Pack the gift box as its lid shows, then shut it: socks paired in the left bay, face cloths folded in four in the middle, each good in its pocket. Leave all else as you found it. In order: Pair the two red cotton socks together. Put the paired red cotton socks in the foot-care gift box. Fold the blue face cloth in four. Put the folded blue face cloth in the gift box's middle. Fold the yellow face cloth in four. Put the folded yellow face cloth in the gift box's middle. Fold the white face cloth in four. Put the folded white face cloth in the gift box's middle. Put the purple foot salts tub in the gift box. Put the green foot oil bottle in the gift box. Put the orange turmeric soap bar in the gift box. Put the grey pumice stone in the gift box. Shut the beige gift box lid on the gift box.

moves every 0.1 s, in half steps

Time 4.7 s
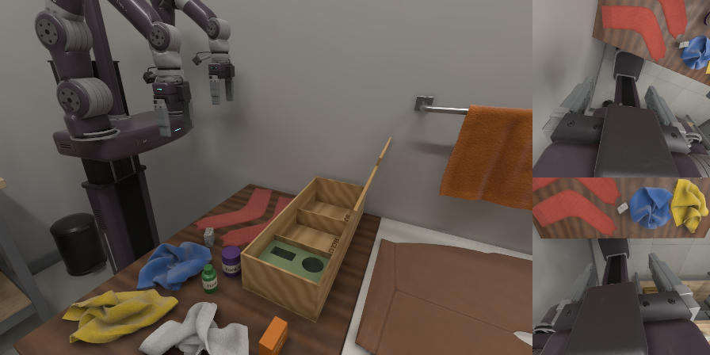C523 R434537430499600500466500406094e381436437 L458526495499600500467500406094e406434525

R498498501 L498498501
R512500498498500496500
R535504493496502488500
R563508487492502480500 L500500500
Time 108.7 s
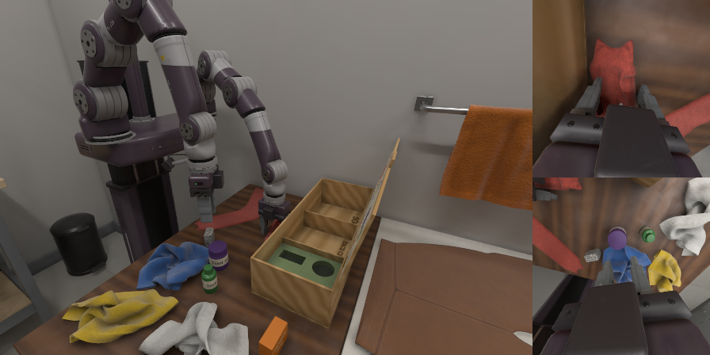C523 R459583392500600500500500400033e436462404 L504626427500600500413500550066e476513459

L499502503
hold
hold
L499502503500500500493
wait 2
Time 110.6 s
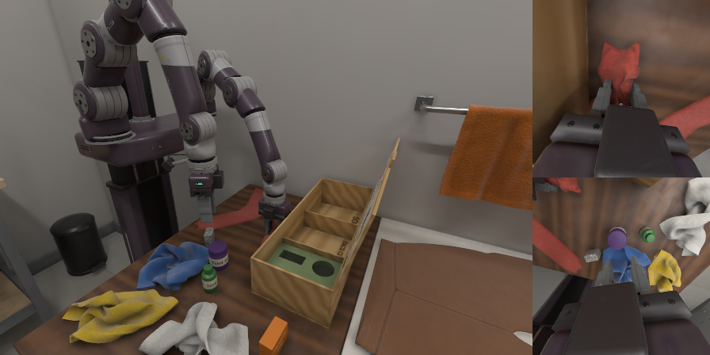C523 R459583392500600500500500400033e436462404 L504626427501600499413501550035e476512460

hold
hold
L496504505503500501493
hold
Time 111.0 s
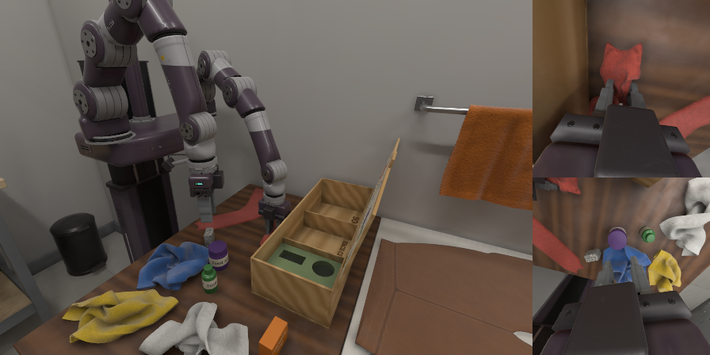C523 R459583392500600500500500400033e436462404 L504626427501600499413501550028e476512459

hold
hold
L496504505501500502492
hold
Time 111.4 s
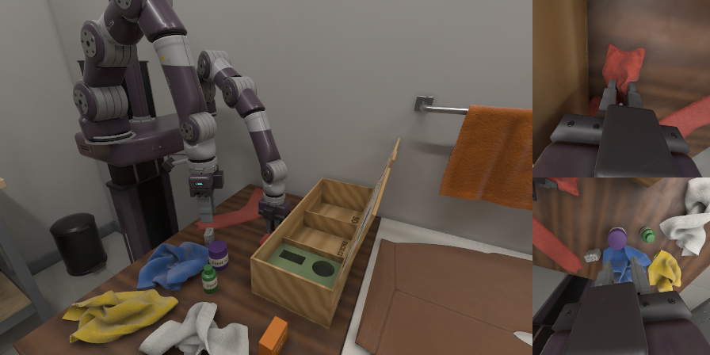C523 R459583392500600500500500400033e436462404 L504626427501600499413501550021e476512459

hold
hold
L496502505501502502493
L496504505
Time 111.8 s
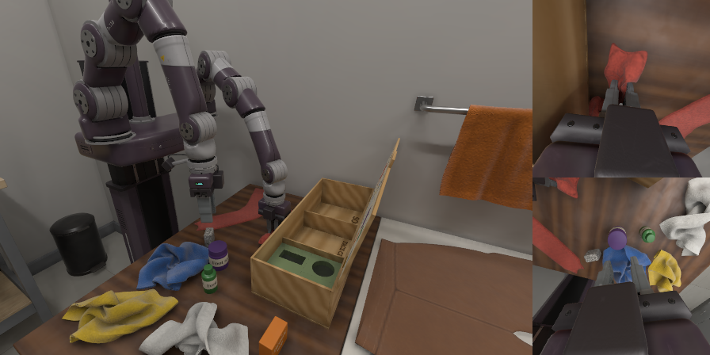C523 R459583392500600500500500400033e436462404 L504626427500600499414501550014e476512459

L497504504
hold
L497504504501500502494
hold
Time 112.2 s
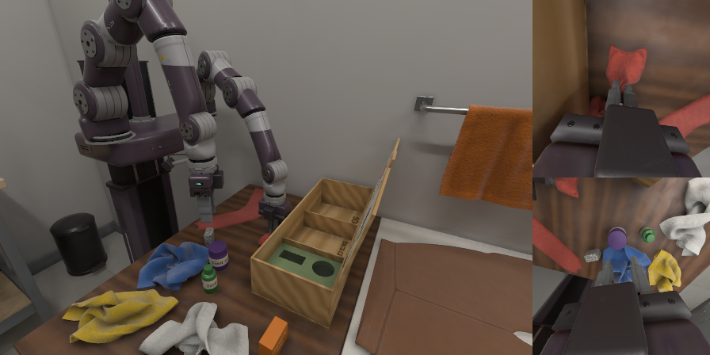C523 R459583392500600500500500400033e436462404 L504626427500600500414500550008e476513459

hold
hold
hold
hold
L496502505
hold
L497504504
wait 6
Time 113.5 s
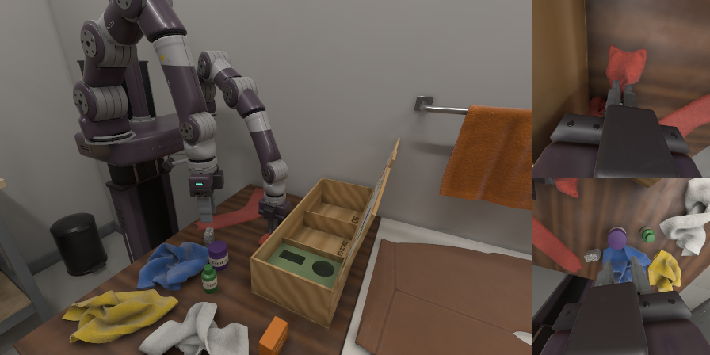C523 R459583392500600500500500400033e436462404 L504626427500600500414500550008e476513459

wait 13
L497502504
hold
L497504504
hold
hold
hold
hold
hold
hold
hold
hold
hold
L497502504
hold
L497504504
hold
hold
hold
hold
hold
hold
hold
hold
hold
L497502504
hold
L497504504
hold
hold
hold
hold
hold
hold
hold
hold
hold
hold
L498498501500500500500
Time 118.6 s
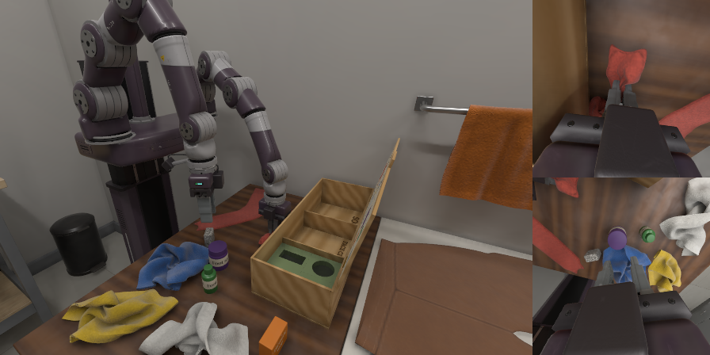C523 R459583392500600500500500400033e436462404 L504626427500600500414500550008e476513459

hold
hold
L499500503
hold
L499500503500500500507
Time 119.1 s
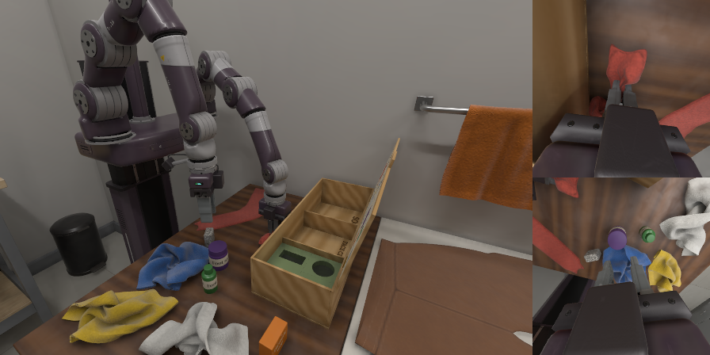C523 R459583392500600500500500400033e436462404 L504626427500600500414500550008e476513459

hold
hold
hold
L498500501500500500493
L498500501500500500493
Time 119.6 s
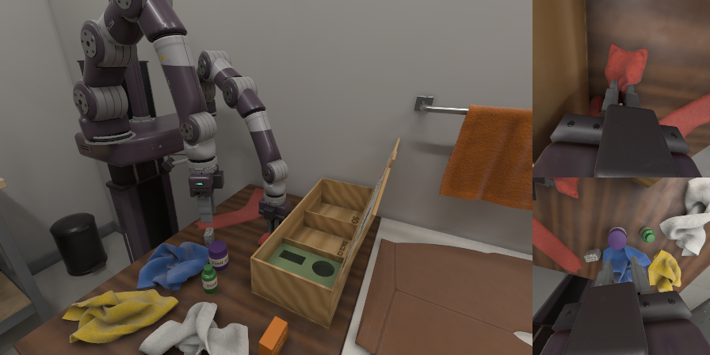C523 R459583392500600500500500400033e436462404 L504626427500600500414500550008e476513459

hold
hold
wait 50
L494492505500502500500
L491484509500504500500
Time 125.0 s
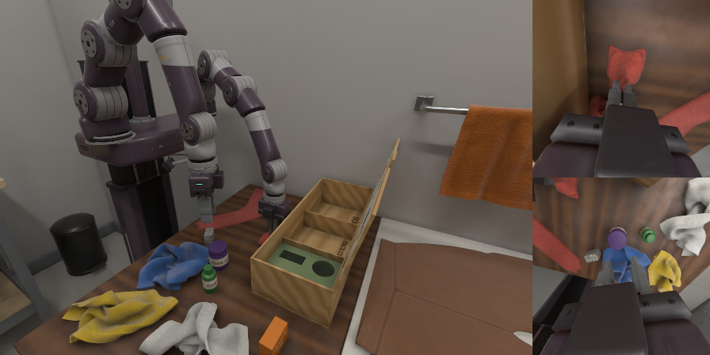C523 R459584392500600500500500400033e436462404 L503625428500600500414500551007e476512459

L489472508500506500500
L487462509500508500500
L485462515500512500500
L487466518500516500500
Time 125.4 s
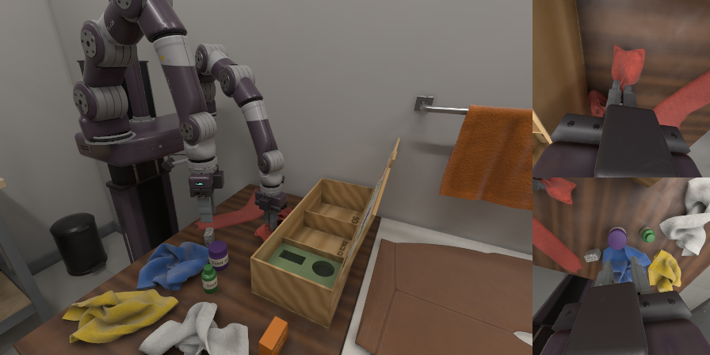C523 R459583392500600500500500400033e436462404 L501618430500600500418500557007e475504461

L487474523500524500500
L490480523500530500500
L490486523502530499500
L489490526502530499500
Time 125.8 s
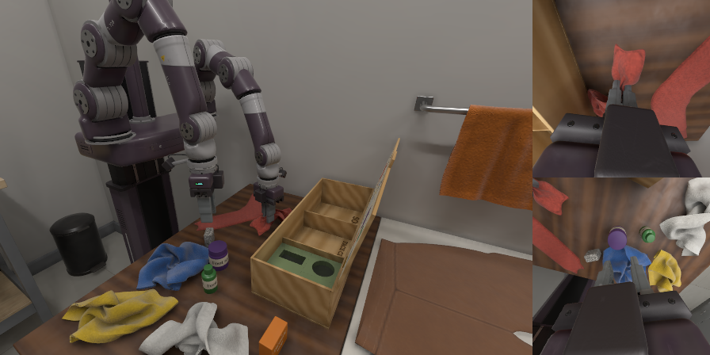C523 R459583392500600500500500400033e436462404 L498614434500600500431501573007e474499463

L487490527500532500500
L488490529500532500500
L491490523500526500500
L492494515501516502500
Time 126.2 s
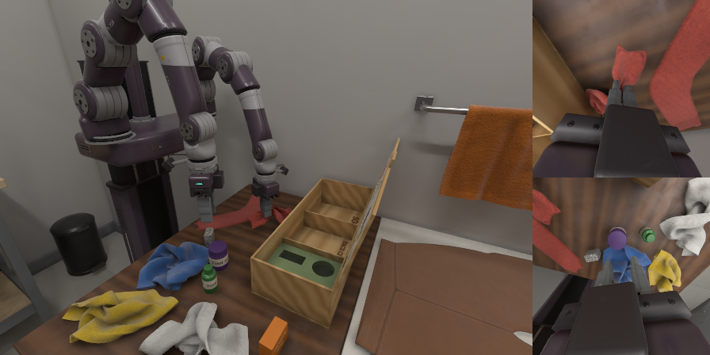C523 R459583392500600500500500400033e436462404 L496613439500600499448501585007e473495466

L497496506500508500500
R498498501 L497498504
L499498503
hold
hold
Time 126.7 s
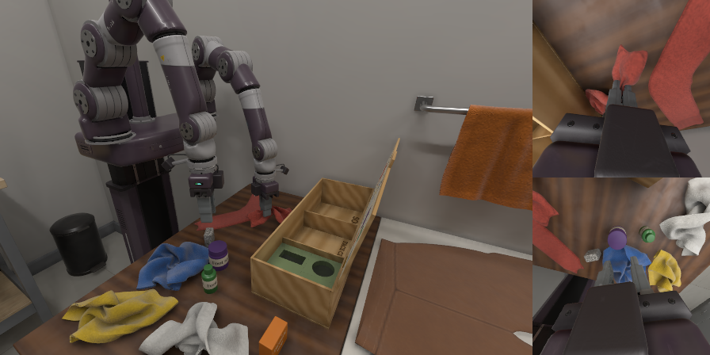C523 R459583392500600500500500400033e436462404 L496613440500600499450501586007e473494466

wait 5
L498498501500500500497
hold
hold
hold
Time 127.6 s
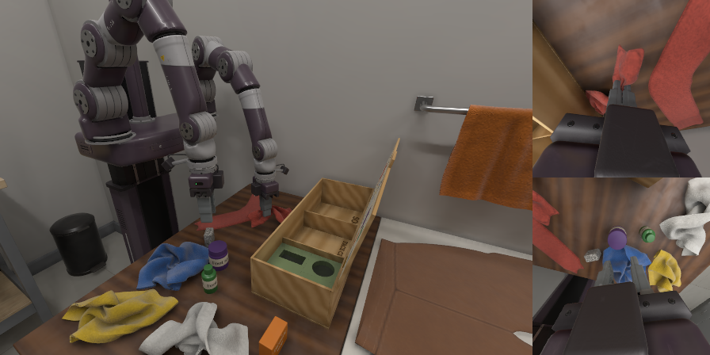C523 R459583392500600500500500400033e436462404 L496613440500600500449500586005e473494466

hold
L499498503500500500507
hold
hold
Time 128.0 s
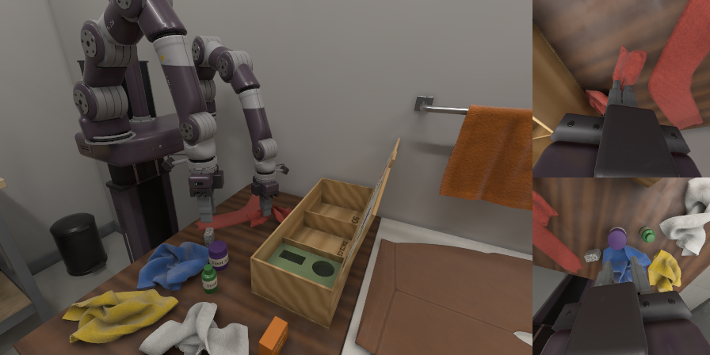C523 R459583392500600500500500400033e436462404 L496613440500600500449500586006e473494466

hold
hold
hold
hold
L498500501500500500490
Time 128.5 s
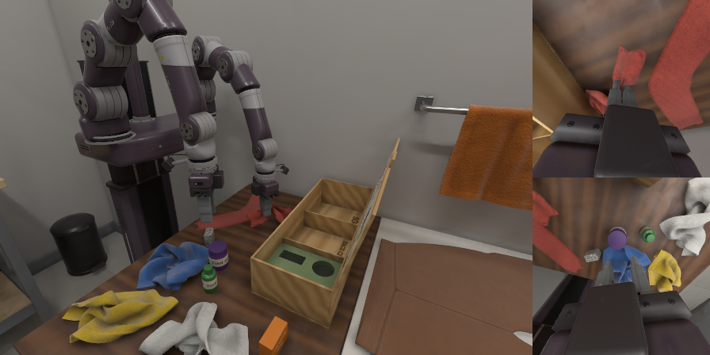C523 R459583392500600500500500400033e436462404 L496613440500600500449500586006e473494466

hold
L498498501
hold
hold
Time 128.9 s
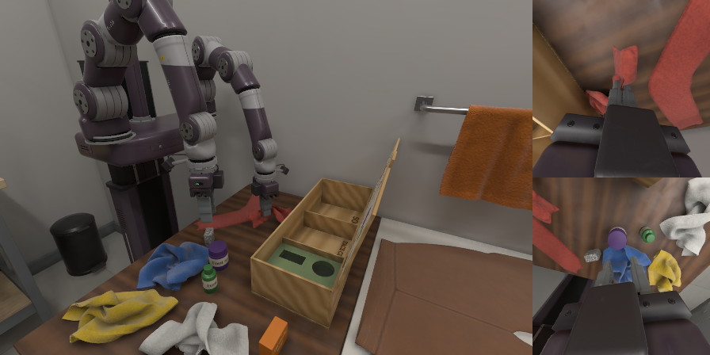C523 R459583392500600500500500400033e436462404 L496613440500600500449500586005e473494466

hold
hold
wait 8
R511498508500492500500 L501498511500506500500
R524498512500484500500 L502496521500514500500
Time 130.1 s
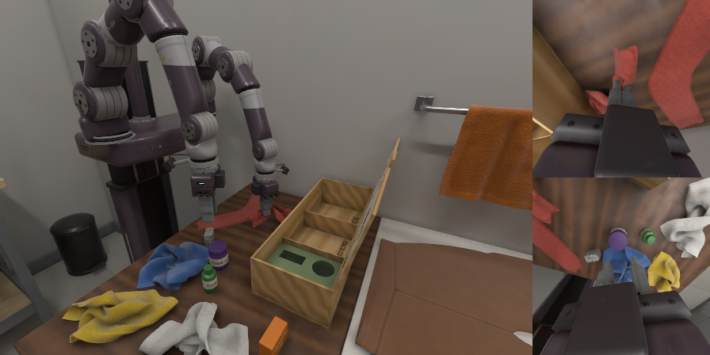C523 R461583392500600500504500400033e436462404 L496613441500600500452500588005e473494466

R541498517500476500500 L505496531500520500500
R551498520499470498500 L506496537502524499500
R554498521499468498500 L508496541502526499500
R551498520500470500500 L507494539502526499500
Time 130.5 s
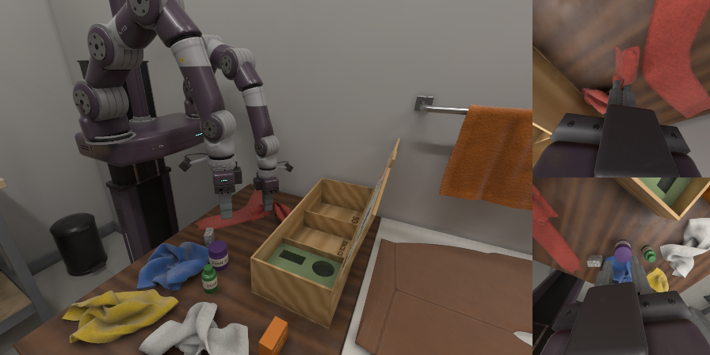C523 R471583396500600500525500403033e440464408 L498612448500600500468500595005e475492470

R552500522500468500500 L509496538500526500500
R552500522500468500500 L511498539500526500500
R551504525499470498500 L515500537502524499500
R551506525499472498500 L516502535502520499500
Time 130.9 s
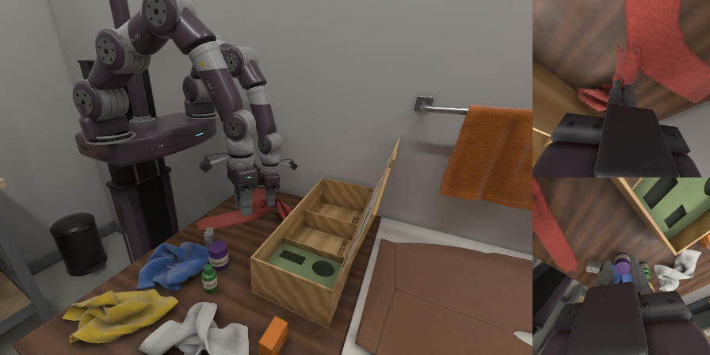C523 R482584401500600500545500411033e445468412 L501612456500600500485500599005e477491474

R551506525499472498500 L518504534502520499500
R549508524500474500500 L519504533500520500500
R548512527502474499500 L521504532500518500500
R551512528502472499500 L524506533500518500500
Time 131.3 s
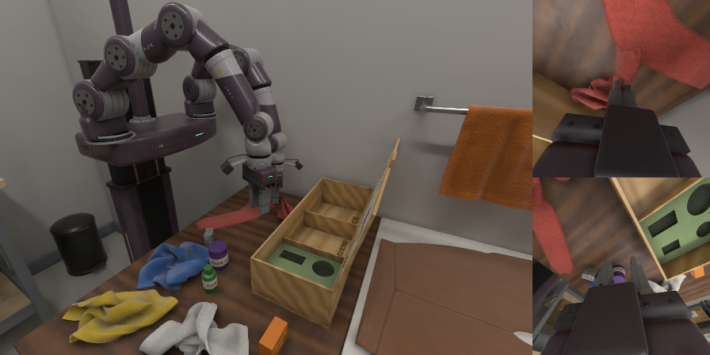C523 R492586405499600500560500420033e451474415 L505613462499600500497500600005e481492478

R551512528499472498500 L526506532502520499500
R548512527499474498500 L524508528501520497500
R546512528501476497500 L520510526501516497500
R544512529502478499500 L516514521500514500500
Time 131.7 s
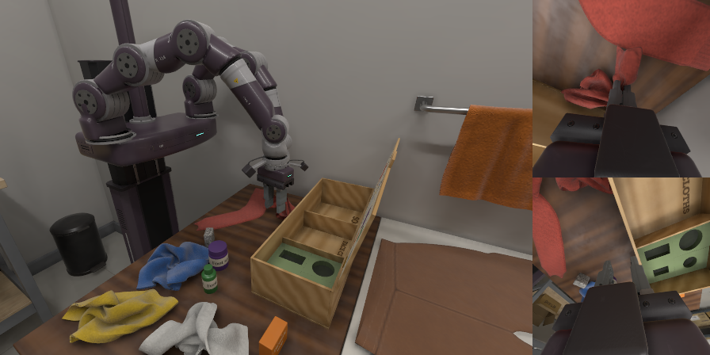C523 R504590412500600500576500435033e456481419 L510616468500600500512500599005e484494482

R543514530500480500500 L515520515500510500500
R542514532499482498500 L513524511
R541516535499482498500 L509526509502502499500
R538514534501484497500 L507526505502502499500
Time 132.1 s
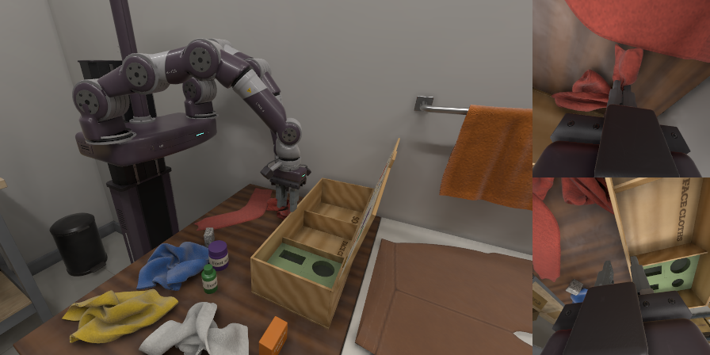C523 R512592418499600500583500444033e460490423 L513621470499600500516500599005e487499483

R530510527502488499500 L506522503499502498500
R522506520500490500500 L504514503499502498500
R510502511 L499506503
hold
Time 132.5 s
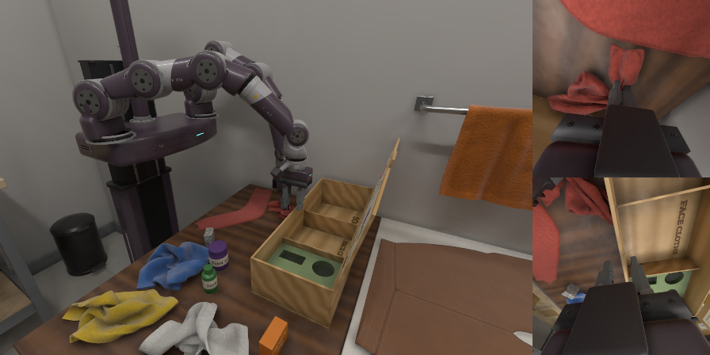C523 R518594422499600500587501450033e462496426 L514624470500600500518500598005e489502483

R497498499501500497500
R497498499
hold
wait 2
R497498499
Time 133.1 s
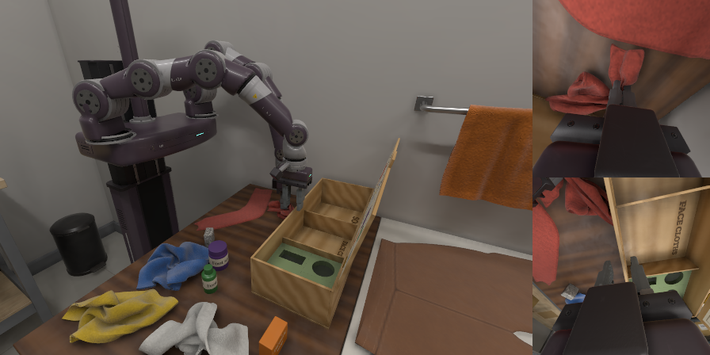C523 R518594422500600500587500450033e462496426 L514624470500600500517500598005e489503483

R496498497
hold
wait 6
R498498501
R503502510 L498500501
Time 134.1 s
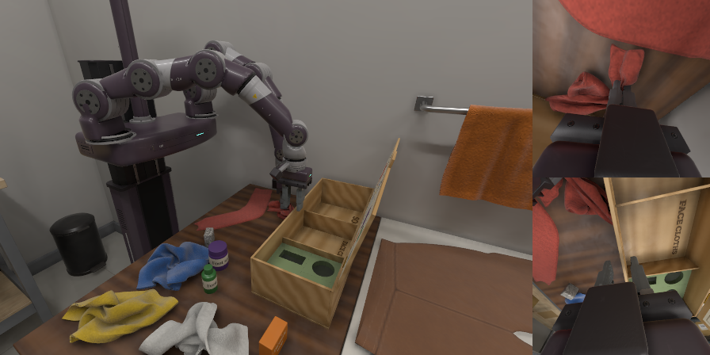C523 R518594422500600500587500450033e462496426 L514624470500600500517500598005e489503483

R510508519 L500502500
R517518527 L499502498
R518526531 L497502499
R512538523 L498502501
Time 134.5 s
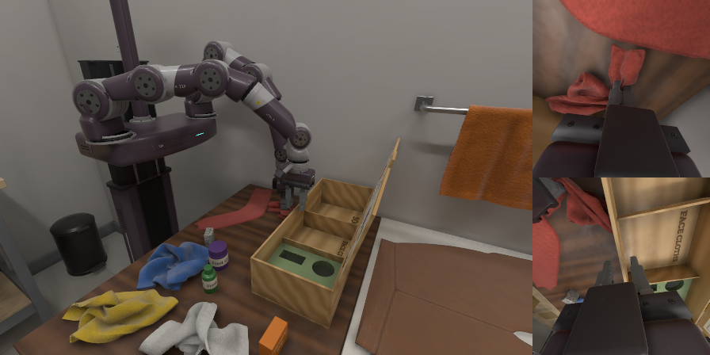C523 R521598427500600500587500450033e463502429 L514625470500600500517500598005e489503483

R506546511 L498502501
R499552503
R498550501 L497500499
R498540501
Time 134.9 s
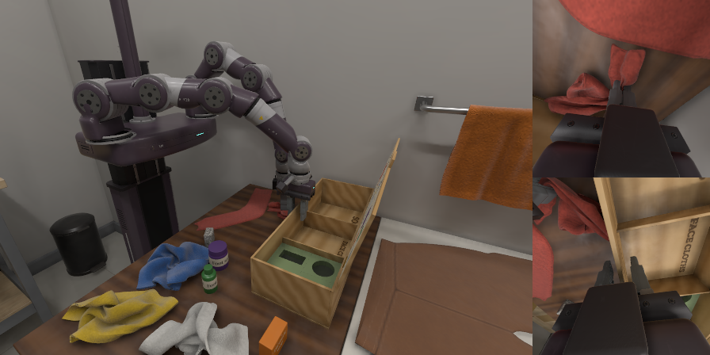C523 R522609428500600500587500450033e464513429 L514625470500600500517500598005e489504483

R498526501 L498500501
R498512501
hold
hold
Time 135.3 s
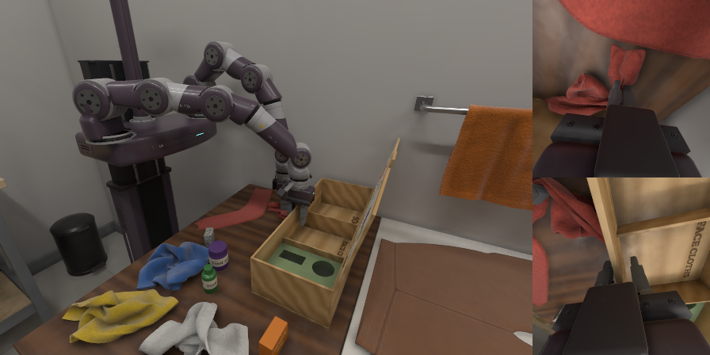C523 R522613428500600500587500450033e464517430 L514626470500600500517500598005e489504483

R497498499
R497498499500502500467
hold
R497498499500500500500
hold
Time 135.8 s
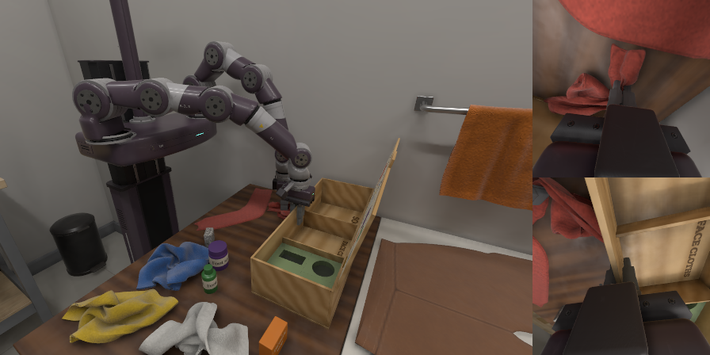C523 R522613428500600500587500450010e464517429 L514626470500600500517500598005e489504483

hold
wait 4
L498498501500490500500
L497498499500480500500
L498500496500472500500
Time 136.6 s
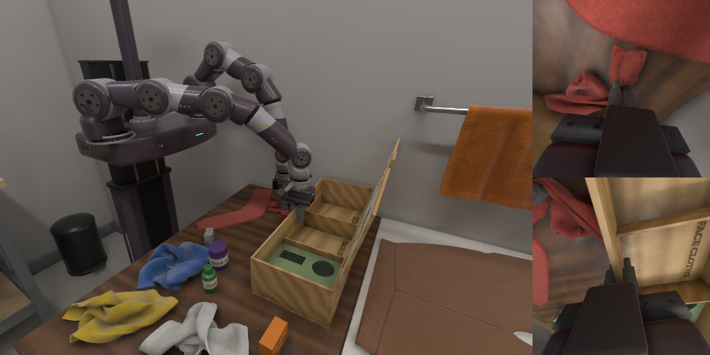C523 R522613428500600500587500450011e464517429 L514625470500600500511500599005e489504483

L498500496500466500500
L499498498500462500500
L499498498500460500500
L498500496500460500500
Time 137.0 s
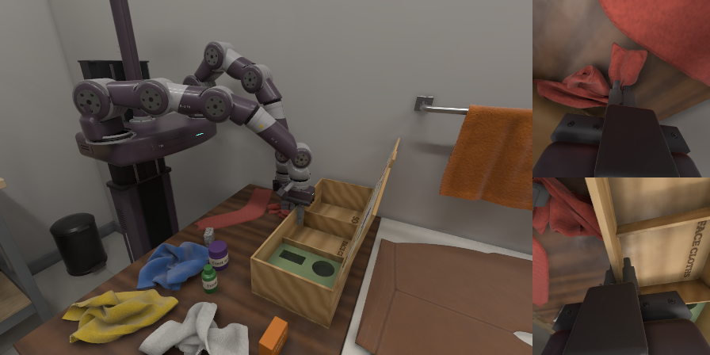C523 R522613428500600500587500450011e464517429 L514625469500600500485500599005e489504482

L500500496500460500500
L501498497500460500500
L499498498501462502500
L499498498501462502500
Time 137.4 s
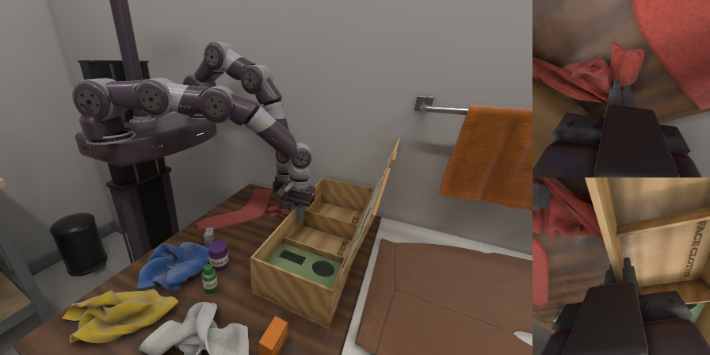C523 R522613428500600500587500450011e464517429 L515625468500600500458500591005e489504482

L498500496502460499500e497506499
L496500497502460499500
L497498499500460500500
L499498498500460500500
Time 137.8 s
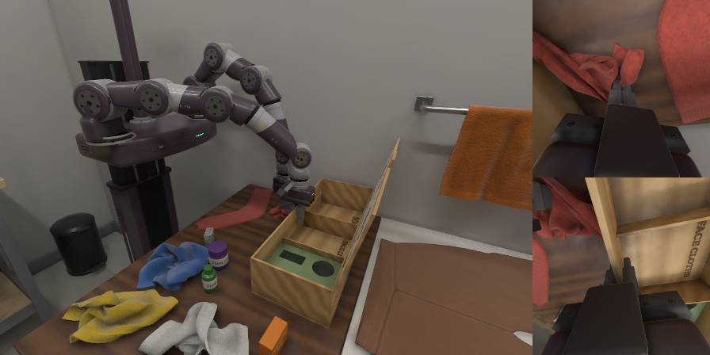C523 R522613428500600500587500450011e464517429 L515625467500600500435500576005e488505482

L499500498500460500500
L497500499500460500500
L497498499500462500500
L499498498501462502500
